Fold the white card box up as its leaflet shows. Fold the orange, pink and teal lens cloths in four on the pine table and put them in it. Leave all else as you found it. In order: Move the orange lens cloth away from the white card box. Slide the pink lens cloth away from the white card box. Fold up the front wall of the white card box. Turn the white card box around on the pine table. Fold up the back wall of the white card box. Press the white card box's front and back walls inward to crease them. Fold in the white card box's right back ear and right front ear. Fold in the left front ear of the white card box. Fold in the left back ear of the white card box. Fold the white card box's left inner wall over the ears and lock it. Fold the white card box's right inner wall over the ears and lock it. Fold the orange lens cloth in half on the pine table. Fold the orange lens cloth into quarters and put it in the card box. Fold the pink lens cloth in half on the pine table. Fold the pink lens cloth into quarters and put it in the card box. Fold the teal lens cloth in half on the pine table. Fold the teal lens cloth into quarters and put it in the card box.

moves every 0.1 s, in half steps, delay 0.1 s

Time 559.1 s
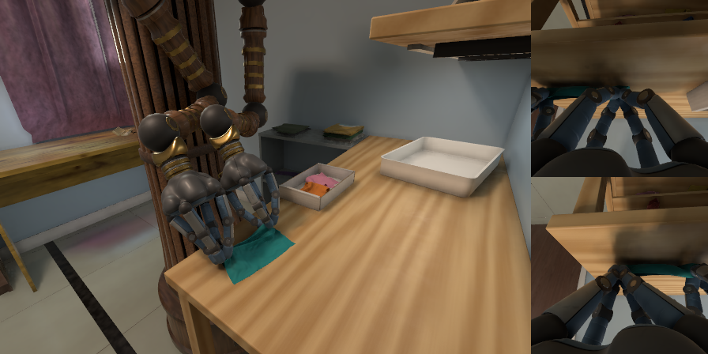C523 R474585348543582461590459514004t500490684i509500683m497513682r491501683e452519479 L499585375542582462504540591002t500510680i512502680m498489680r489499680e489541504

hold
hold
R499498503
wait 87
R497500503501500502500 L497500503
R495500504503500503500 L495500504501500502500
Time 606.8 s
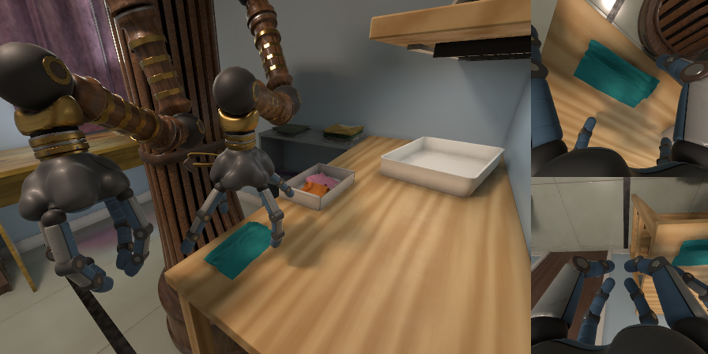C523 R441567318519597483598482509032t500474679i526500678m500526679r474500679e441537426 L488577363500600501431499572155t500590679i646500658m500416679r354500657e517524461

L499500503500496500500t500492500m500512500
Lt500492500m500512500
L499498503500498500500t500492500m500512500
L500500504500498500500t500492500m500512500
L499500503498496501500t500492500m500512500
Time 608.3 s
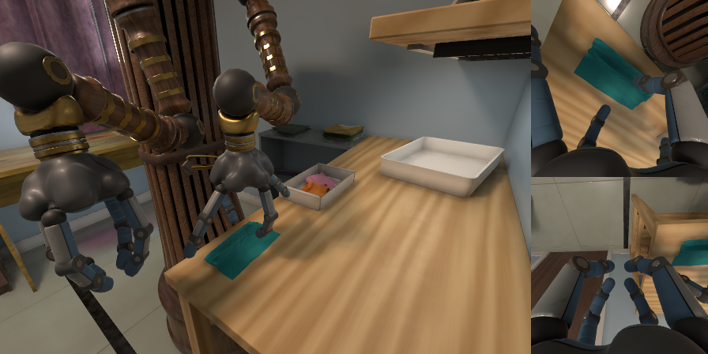C523 R441567318519597483598482509032t500474679i526500678m500526679r474500679e441538426 L488578363500600501425499566060t500542679i646500658m500462679r354500657e517524462

L499502503499496498500t500496500i501500500m501500500r499500500
Lt500494499i499500501m500505498r501500501
L501500502500496500500t500492497i496500503m500509496r507500506
L501500502500496500500t500501500i501500499m500497501r499500500
L499502503498496501500t500501502i504500496
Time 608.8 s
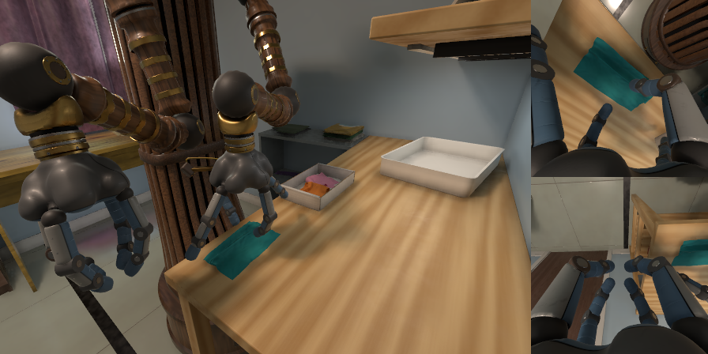C523 R441567318519597483598482509032t500474679i526500678m500526679r474500679e441538426 L488579363500600501423500564044t500535676i641500662m500471676r358500661e516524461

L499502503i505500496
L499502503500498500500i505500496
L501502502500498500500
L499502503500498500500i502500498
L499504503i502500498
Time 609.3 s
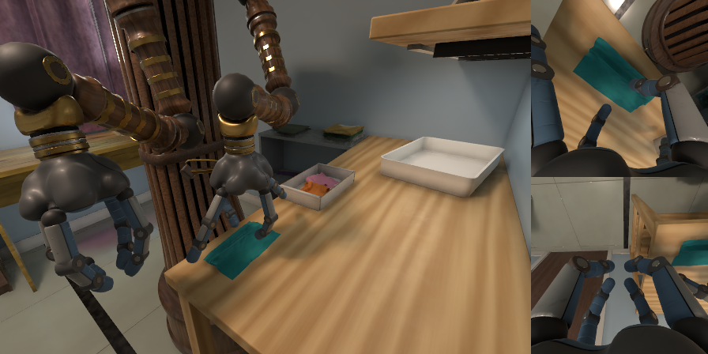C523 R441567318519597483598482509032t500474679i526500678m500526679r474500679e441538426 L488580363500600500421500562054t500537679i645500659m500463679r354500657e516525462

L499506503500498500500
L499506503
L499506503499498498500
L499506503
L499506503498498501500
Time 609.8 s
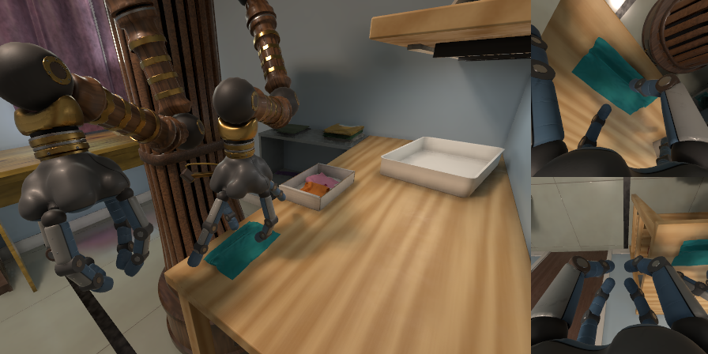C523 R441567318519597483598482509032t500474679i526500678m500526679r474500679e441538426 L488582363501600500420500560054t500537679i644500659m500463679r354500657e515525462

L499506503
L499508503500498500500
L499508503500498500500
L499508503500498500500
L499506503
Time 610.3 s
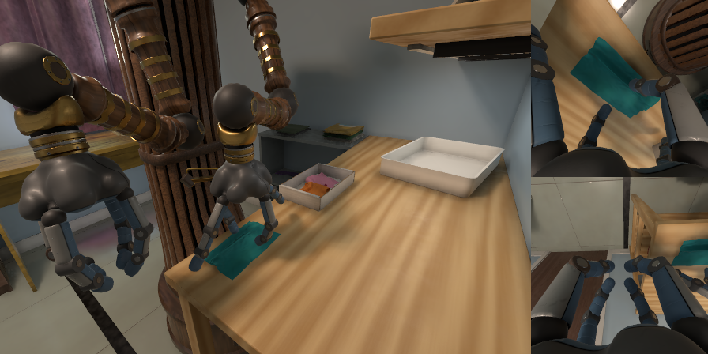C523 R441567318519597483598482509032t500474679i526500678m500526679r474500679e441538426 L487584362500600500419500559054t500537679i644500659m500463679r354500657e515525463

L499506503500498500500
L499506503
L499506503
L499506503
L499504503498498501500
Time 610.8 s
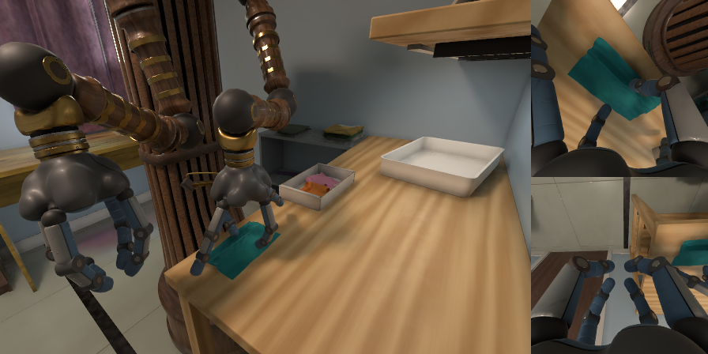C523 R441567318519597483598482509032t500474679i526500678m500526679r474500679e441538426 L487587363500600500419500558054t500537679i644500659m500463679r354500657e514526463

L499504503
L501502502
hold
hold
hold
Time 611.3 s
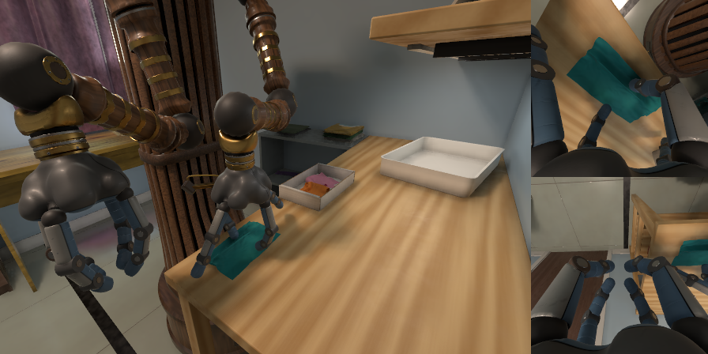C523 R441567318519597483598482509032t500474679i526500678m500526679r474500679e441538426 L487588362500600500418500557054t500537679i644500659m500463679r354500657e514526463

L499502503
L497504503
L498504505
L499504503
L501502502
hold
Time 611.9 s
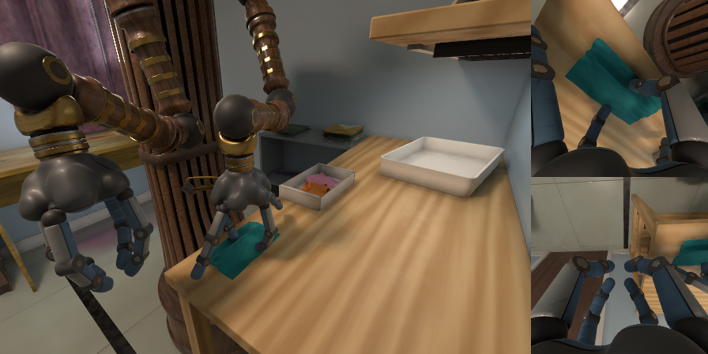C523 R441567318519597483598482509032t500474679i526500678m500526679r474500679e441538426 L487589363500600500418500557054t500537679i644500659m500463679r354500657e514526463

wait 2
Lt500501499
L499502503
L499506503
L501506502
L499508503i502500498
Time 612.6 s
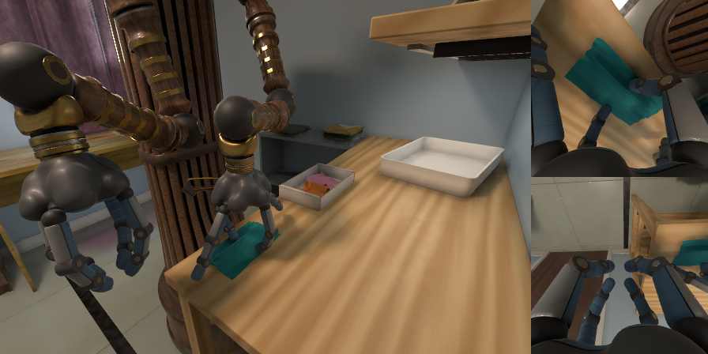C523 R441567318519597483598482509032t500474679i526500678m500526679r474500679e441538426 L487589362500600500418500557055t500538678i644500659m500464678r354500657e514526463

Lt500498500i501500499m500505499r502500502
Lt500494499i497500502m500509497r507500506
Lt500492497i493500505m500513495r508500506
Lt500494498i492500507m500509497r508500506
Lt500506503i504500497m500491503r494500495
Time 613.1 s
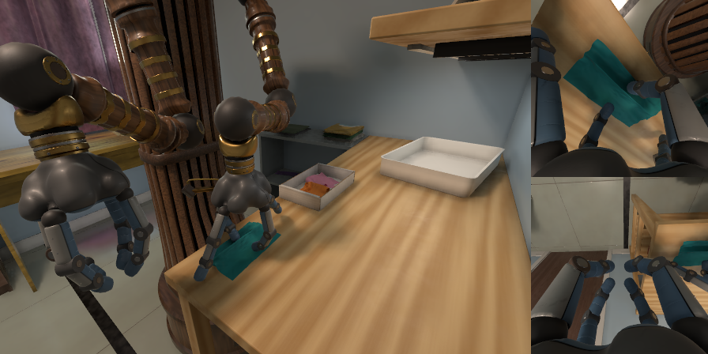C523 R441567318519597483598482509032t500474679i526500678m500526679r474500679e441538426 L487590362499600500418500557035t500530675i634500668m500475674r362500664e514526463

Lt500510505r493500494
Lt500511505i507500494r493500494
L500504504t500510504i506500495m500492503
Lt500510504i505500496
Lm500494502
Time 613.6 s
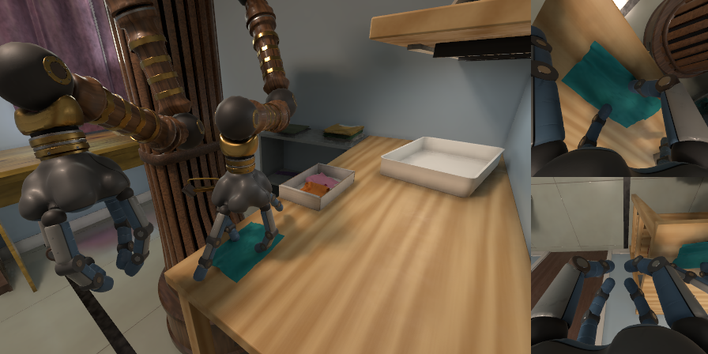C523 R441567318519597483598482509032t500474679i526500678m500526679r474500679e441538426 L487589362499600500418500557050t500535678i642500661m500465678r355500658e514526463

Lt500501502i504500496m500500502
L496508506t500493501m500507501
L492508508t500490501m500510501
L492508508t500497499i503500498m500504499r500500501
L494508507t500492496i499500500m500511495r503500503
L494506507t500489495i495500504m500517492r508500506
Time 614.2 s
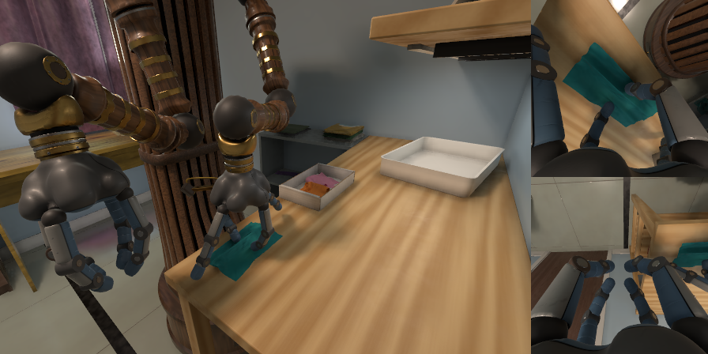C523 R441567318519597483598482509032t500474679i526500678m500526679r474500679e441538426 L486589363500600500418500557034t500527677i643500660m500473678r354500657e513526464

L494504507i492500506r508500506
L494504507i492500506r508500506
L494502507t500497500i492500506r508500506
L496504506i492500505m500501501r508500505
L498506505t500501502i492500505m500499502r508500505
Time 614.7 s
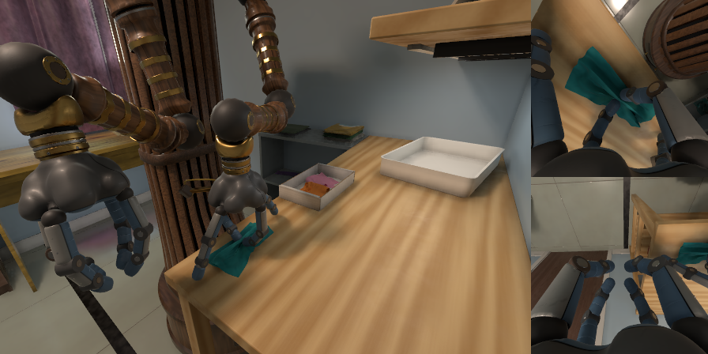C523 R441567318519597483598482509032t500474679i526500678m500526679r474500679e441538426 L485591364500600500418500557006t500514673i633500668m500489671r366500667e513527465

Lt500503503i492500505m500497503r508500505
L501506502t500505504i492500505m500496503r508500505
Lt500506504i493500504m500495503r507500504
Lt500506505i498500501m500494504r503500502
L500508504t500507505i504500497m500493504r497500498
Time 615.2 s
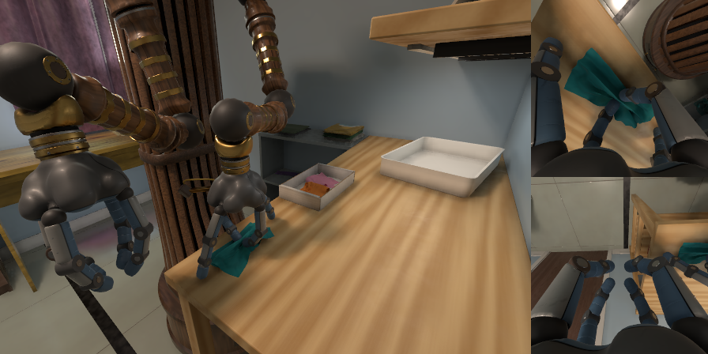C523 R441567318519597483598482509032t500474679i526500678m500526679r474500679e441538426 L484591364500600500418500557007t500513673i621500675m500487673r378500674e513527465

Li509500495r492500496
Lt500508504i509500494m500493504r491500495
L496510506t500514505i511500493m500487505r489500493
L494510507t500524505i514500490m500477505r487500490
L493510509t500528505i513500490m500473505r486500489
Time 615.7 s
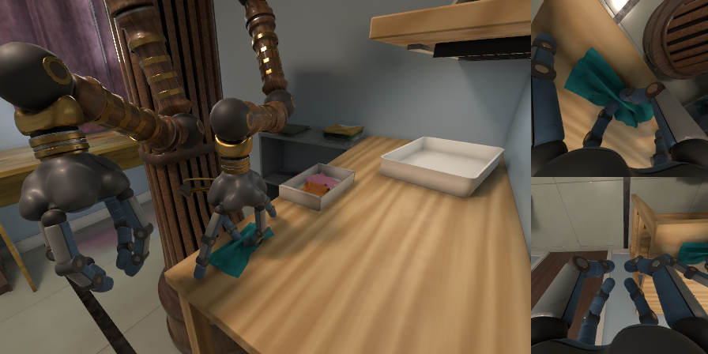C523 R441567318519597483598482509032t500474679i526500678m500526679r474500679e441538426 L484590364500600499418500557014t500517674i633500667m500483675r367500667e512527465

L491512510t500526504i510500492m501473504
L491512510t500522504m501476504
L491512510502500499500t500520504m501478504r498500498
L493512509t500518505m500481504
L491510510t500518505
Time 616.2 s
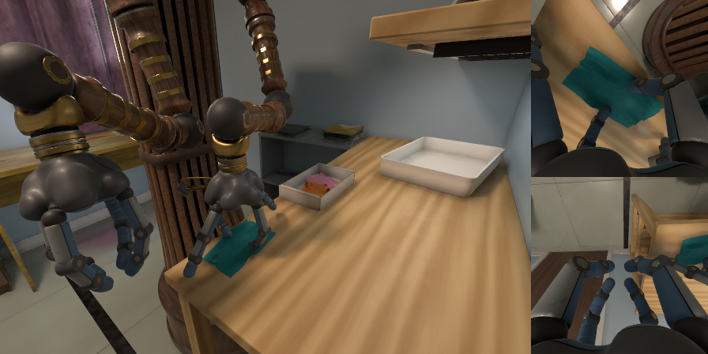C523 R441567318519597483598482509032t500474679i526500678m500526679r474500679e441538426 L483590365500600500418500557057t500538675i646500658m500462675r355500658e512527465

L491510510t500505503i498500501m500498502r501500501
L492508512t500497501i494500505m500509499r504500504
L490506513t500493499i492500506m500515496r507500506
L491506510t500494499i492500506r508500506
L495506509i492500506m500508498r508500506
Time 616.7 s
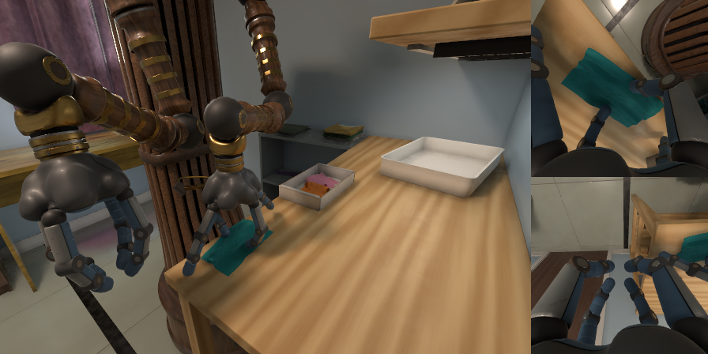C523 R441567318519597483598482509032t500474679i526500678m500526679r474500679e440538426 L481590367500600500418500557045t500533675i640500663m500469674r359500662e511528466

L495504509t500501502i492500505m500500502r508500506
L496504506t500504503i492500505m500495504r508500505
L496504506t500505504i492500505m500494504r508500505
Lt500506504r508500505
L498508505i498500502m500495503r503500502
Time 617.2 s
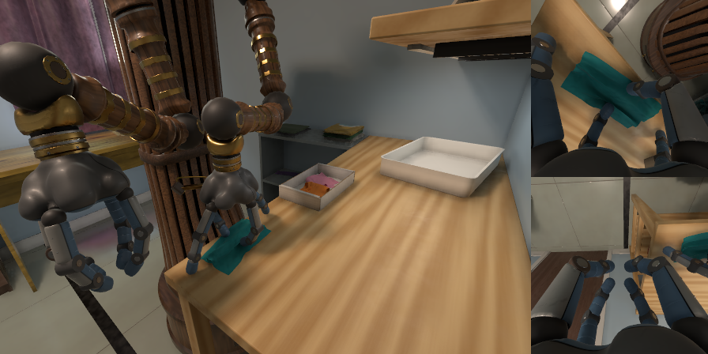C523 R441567318519597483598482509032t500474679i526500678m500526679r474500679e441538426 L480590368500600500418500557040t500531675i628500670m500471675r371500670e510528467

Li503500498m500495503r497500499
L500508504i507500496r493500496
Li508500495m500494503r492500494
Li508500495r493500495
Li507500495r493500495
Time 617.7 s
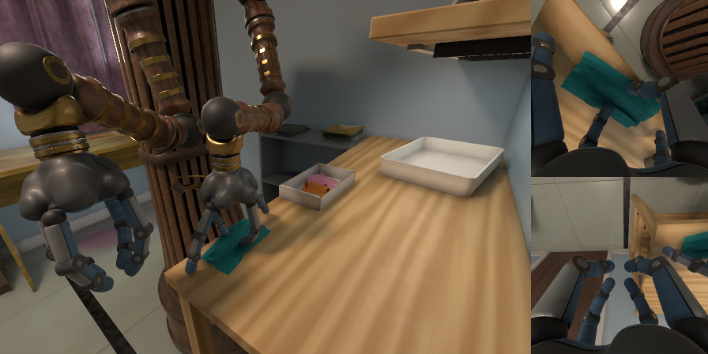C523 R441567318519597483598482509032t500474679i526500678m500526679r474500679e441538426 L480590368500600500418500557040t500531675i634500667m500471675r367500667e510528467

Lr494500496
L499498503t500506503i504500497r496500497
Li503500497r497500497
L500498504i503500498
L500490504i502500498r498500498
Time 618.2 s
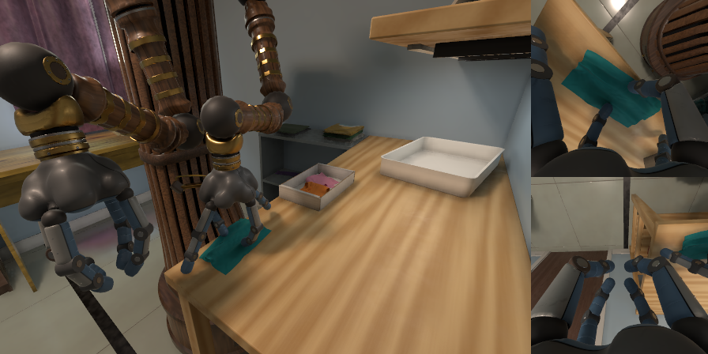C523 R441567318519597483598482509032t500474679i526500678m500526679r474500679e441538426 L479589368500600500418500557048t500534677i640500662m500467677r359500662e510528467

L500484504
L501480502t500504501i503500497m500494501r495500497
L503482501t500506501i505500496m500492501
L504484500i505500496
L503486501i505500496
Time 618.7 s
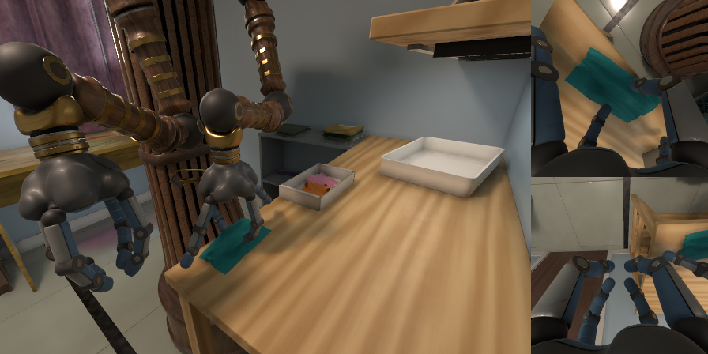C523 R441567318519597483598482509032t500474679i526500678m500526679r474500679e441538426 L480586368500600500418500557061t500541679i642500661m500460679r355500658e511528466

hold
L501496502i502500498
Li502500498
hold
Lt500495500m500505500
L503498503t500489500m500510500
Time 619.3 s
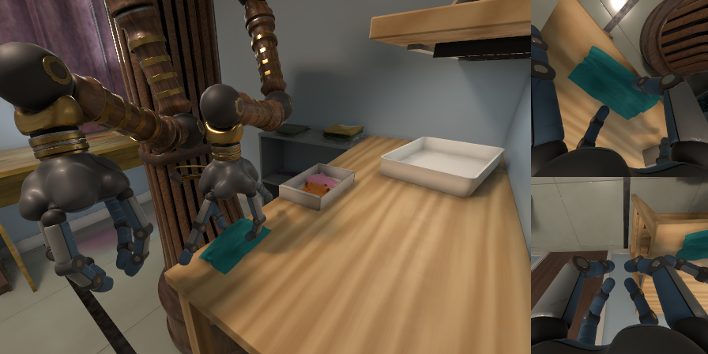C523 R441567318519597483598482509032t500474679i526500678m500526679r474500679e441538426 L480584368500600500418500557065t500542679i643500660m500457679r354500658e511528466

L507498501t500487500m500513500
L512498502500498500500t500487499m500513499
L512498502t500497498i502500498m500505498
L512498502t500499500m500502500
L509498501498498501500t500500501i503500497m500501500
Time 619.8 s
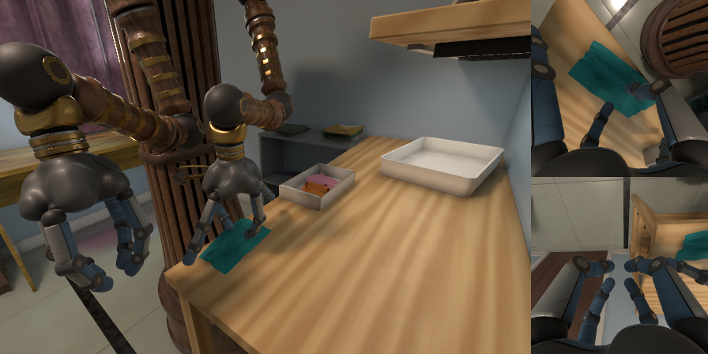C523 R441567318519597483598482509032t500474679i526500678m500526679r474500679e441538426 L483584367500600500418500557036t500528678i643500660m500472678r354500658e512528466

L509496501t500495499i502500498m500507498r502500502
L507498501t500499500m500501500r500501500
L504500500500498500500t500499500i504500497m500501500
L503502501t500496498i503500498m500505498r502500501
L503502501t500499501i504500496m500501501r499500499
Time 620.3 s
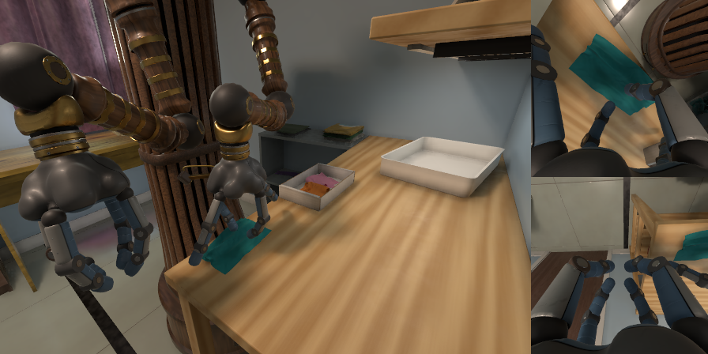C523 R441567318519597483598482509032t500474679i526500678m500526679r474500679e441538426 L485584367500600500416500555032t500526679i643500660m500474678r355501658e512528467

L501506502t500497499i501500499m500504499r500499500
L501506502t500502501i501500499m500497501r498500498
L501506502i504500496m500499501
Lt500501501i504500496
L499500503r499500500
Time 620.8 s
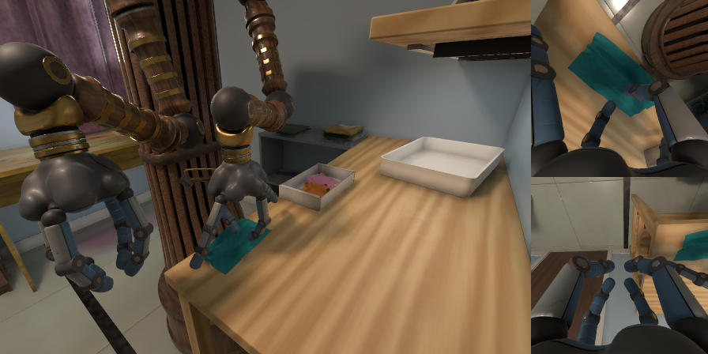C523 R441567318519597483598482509032t500474679i526500678m500526679r474500679e441538426 L485586366500600500416500555030t500525678i644500660m500475679r355500657e512528467

hold
hold
L501502502t500502500m500498500
L503506501
L503508501i504500496m500499500
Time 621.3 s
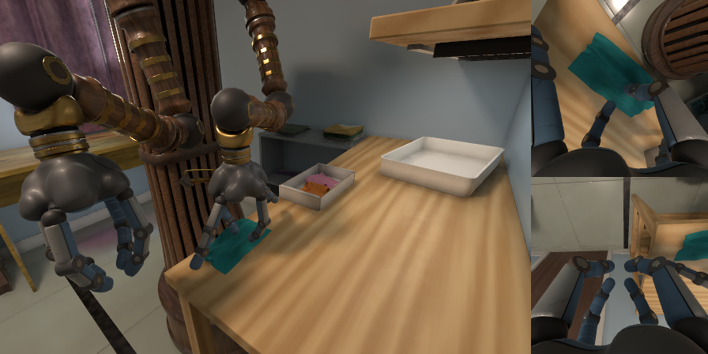C523 R441567318519597483598482509032t500474679i526500678m500526679r474500679e441538426 L485587366500600500417500555031t500525679i643500660m500475679r354500657e512528467

L501508502
L501506502
L501504502i503500497
hold
L499500503
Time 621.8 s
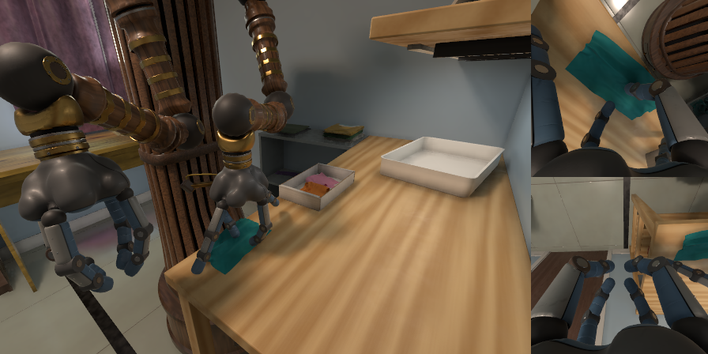C523 R441567318519597483598482509032t500474679i526500678m500526679r474500679e441538426 L485589366500600500416500555033t500526679i643500660m500474679r354500657e512528467

Li503500497
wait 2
L499500503i503500497
L499502503
L501504502
Li503500497
L499502503
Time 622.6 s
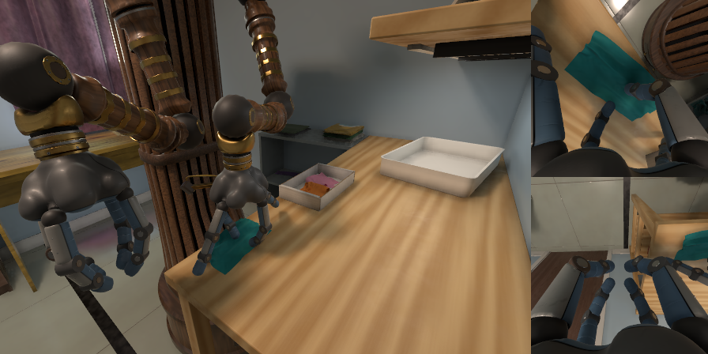C523 R441567318519597483598482509032t500474679i526500678m500526679r474500679e441538426 L485589366499600500417500555032t500526679i640500663m500474679r354500657e512528467

L499504503i503500497
Li503500497m500499500
Li506500494m501499500
hold
Lt500502501
hold
Lm500499501
Lt500499501m500501501
L498504505499500498500t500496500m500504500
L496504506m500504500
L494504507t500495500m500505500
L494502507m500504501
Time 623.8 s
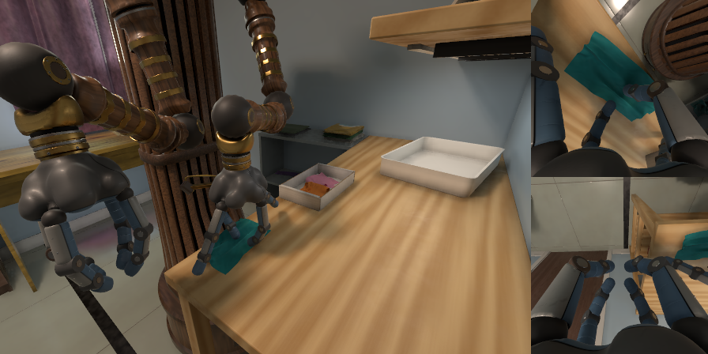C523 R441567318519597483598482509032t500474679i526500678m500526679r474500679e441538426 L485589366500600500417500555024t500521678i640500663m500478678r354500657e512528467

L494504507t500497501m500504501
L494504507t500496500m500505500
L494504507t500496500m500505500
L494504507t500496500m500505500
L494504507t500497501m500504501
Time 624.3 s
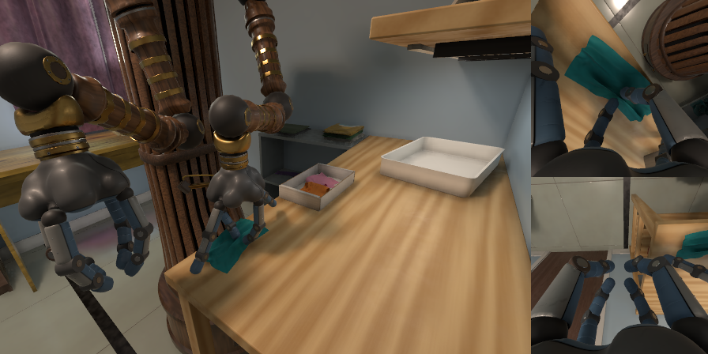C523 R441567318519597483598482509032t500474679i526500678m500526679r474500679e441538426 L483589367500600499417500555009t500514678i640500663m500486678r354500657e511529468

L494506507t500497501m500504501
L496506506t500497501m500504501
Lt500496501m500505501
Lt500495500m500502501
L498506505t500496498m500506497
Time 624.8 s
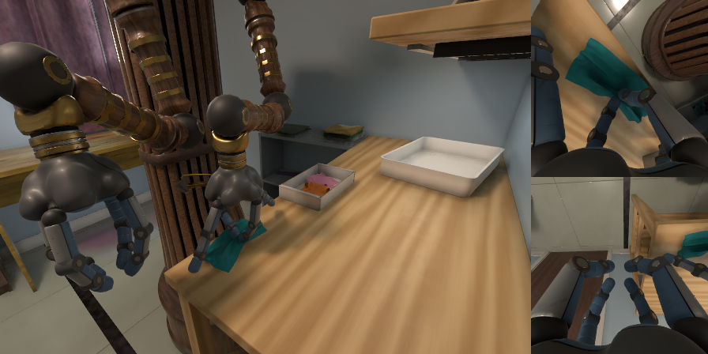C523 R441567318519597483598482509032t500474679i526500678m500526679r474500679e441538426 L483589368500600499416501555000t500510680i640500663m500491680r354500657e511529468

Lt500490494i503500498m500515492r503500503
Lt500485491i499500501m500523488r508500506
L500506504t500484491i495500504m500524488r508500507
Li491500506r508500506
Li492500506m500522487r508500506
